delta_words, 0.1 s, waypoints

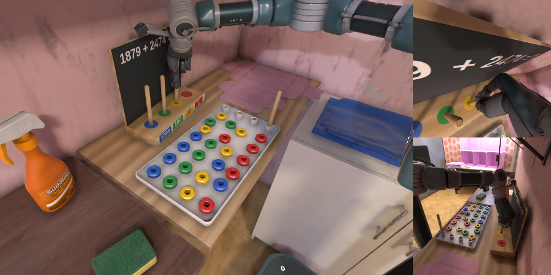R -79 351 671, 4 99 -15, -22 16 96, 1, tips 15 37 124, 23 49 125, 6 57 126, -10 43 56, -22 42 51. Camera 457, 4 65 76, 100 -6 0

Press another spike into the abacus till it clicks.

R right 2 down 8 away 2 close 1t500509497i500501500m500492496r500500500l500500500
